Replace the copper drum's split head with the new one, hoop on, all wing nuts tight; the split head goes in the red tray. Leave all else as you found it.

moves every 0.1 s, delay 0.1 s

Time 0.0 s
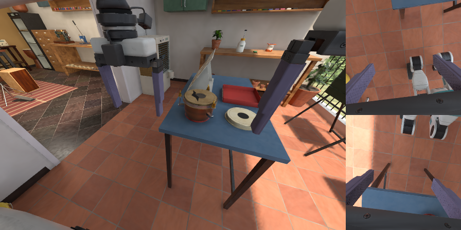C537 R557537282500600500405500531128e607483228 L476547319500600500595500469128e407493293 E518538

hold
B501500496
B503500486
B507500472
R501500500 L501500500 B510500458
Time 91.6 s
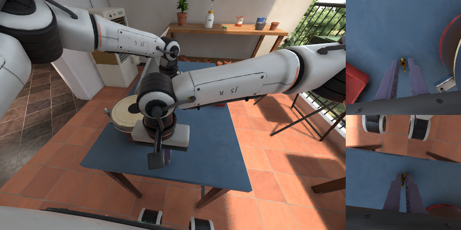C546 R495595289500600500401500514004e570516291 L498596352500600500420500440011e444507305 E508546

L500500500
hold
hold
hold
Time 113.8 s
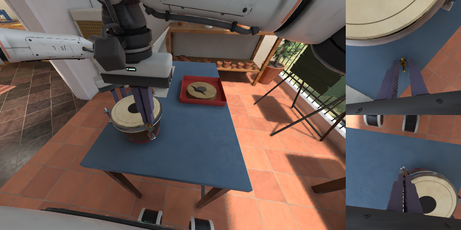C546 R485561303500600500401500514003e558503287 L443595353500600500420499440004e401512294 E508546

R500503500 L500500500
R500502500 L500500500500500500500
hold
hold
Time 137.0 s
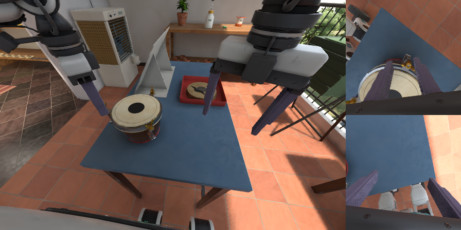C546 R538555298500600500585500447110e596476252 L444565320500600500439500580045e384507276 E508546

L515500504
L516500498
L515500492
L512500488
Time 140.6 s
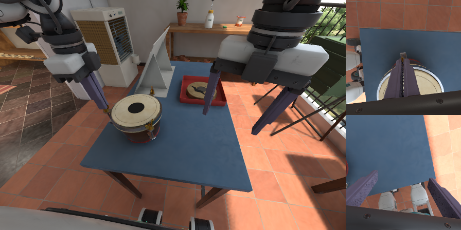C546 R538555298500600500585500447110e596476252 L443565323500600500514500599003e385510278 E508546

L500500500500547500500e500502501
L500500500500537500500
L500500500500529500500
L500500500500527500500
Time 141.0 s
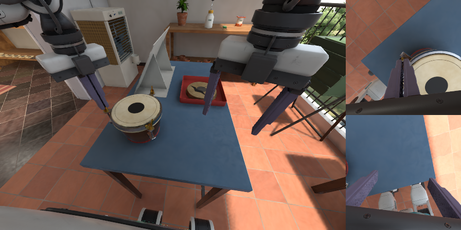C546 R538555298500600500585500447110e596476252 L443565323500600500567500575003e384510278 E508546

L501500500500526500500
L501500500500526500500
L501500500500527500500
L500500500500527500500e500500500
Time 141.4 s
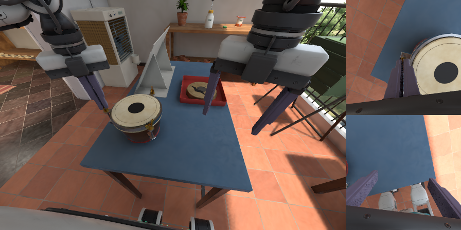C546 R538555298500600500585500447110e596476252 L443565323500600500590500543003e384512279 E508546

L500500500500527500500
L501500500500527500500
L501500500500523500500
L501500500500517500500
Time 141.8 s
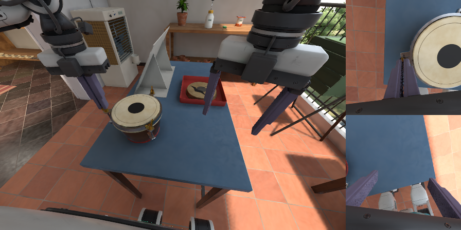C546 R538555298500600500585500447110e596476252 L443565323500600500600500506003e384513279 E508546

L501500500500512500500
L501500500500511500500
L500500500500498500500
hold
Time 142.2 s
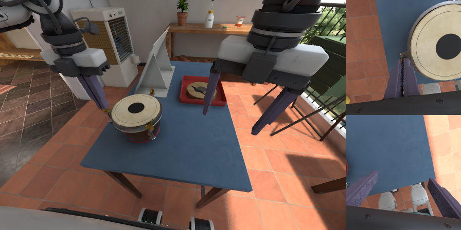C546 R538555298500600500585500447110e596476252 L443565323500600500599500487003e384513279 E508546

hold
hold
hold
L500500500500499500540
L500500500500499500540
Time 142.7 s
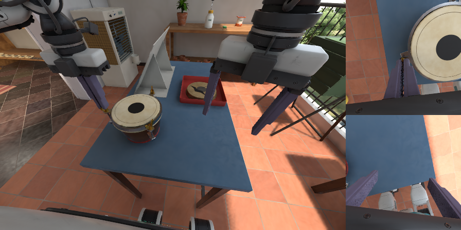C546 R538555298500600500585500447110e596476252 L443565322500600500600500491003e384514279 E508546

L500500500500499500540
L500500500500499500529
hold
hold
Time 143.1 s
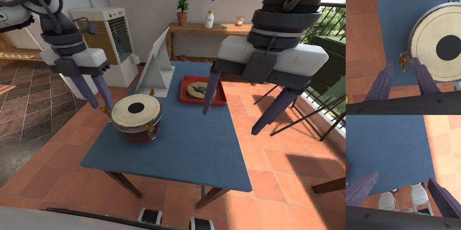C546 R538555298500600500585500447110e596476252 L443565322500600500600500492043e384514279 E508546

L500497500
L500488500
L499480503500500500540
L497478511500500500540
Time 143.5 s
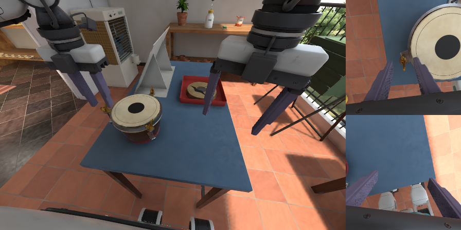C546 R538555298500600500585500447110e596476252 L443561323500600500600500492055e384513279 E508546

L494481522500500500540
L490489533500500500525
L488497541e514495512
L487501543
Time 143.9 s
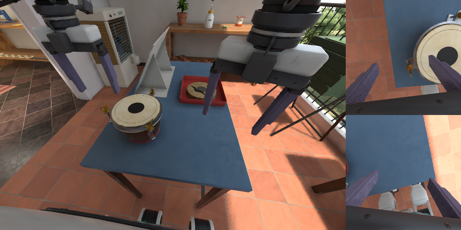C546 R538555298500600500585500447110e596476252 L439555336500600500600500492110e390509284 E508546

L488501540
L491501529
L494501519
L497500509
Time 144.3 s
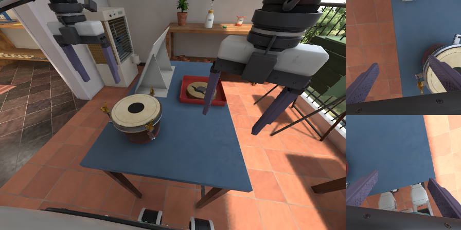C546 R538555298500600500585500447110e596476252 L436555348500600499600500492110e395509289 E508546

hold
hold
hold
hold
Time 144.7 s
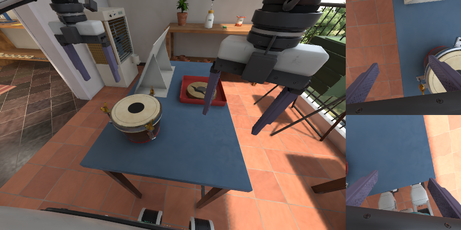C546 R538555298500600500585500447110e596476252 L435555350500600500600500492110e396509289 E508546

hold
hold
hold
hold
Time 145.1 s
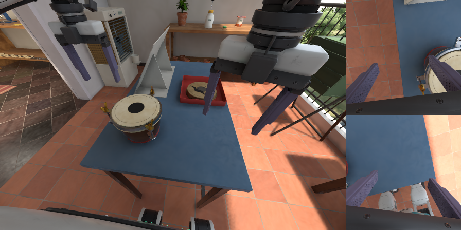C546 R538555298500600500585500447110e596476252 L435555350500600500600500492110e396509289 E508546

hold
hold
hold
hold
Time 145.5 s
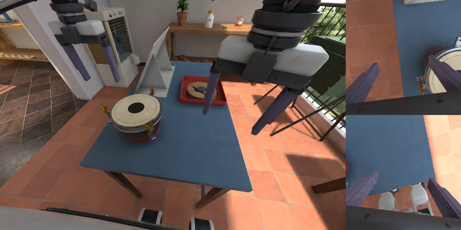C546 R538555298500600500585500447110e596476252 L435555350500600500600500492110e396509289 E508546

done
